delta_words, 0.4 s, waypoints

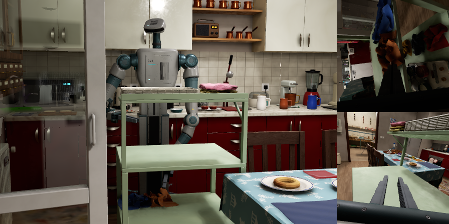R -193 324 2266, 93 17 -31, -32 0 -95, 28. L -25 790 2411, -13 45 -88, -9 88 47, 2. Base. Camera 1301, 0 12 99, 100 -1 0

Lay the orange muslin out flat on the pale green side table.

R right 1 up 16 L right 45 up 146 away 36 tipaway 14 cw 2 tipleft 5 close 1 B500500500
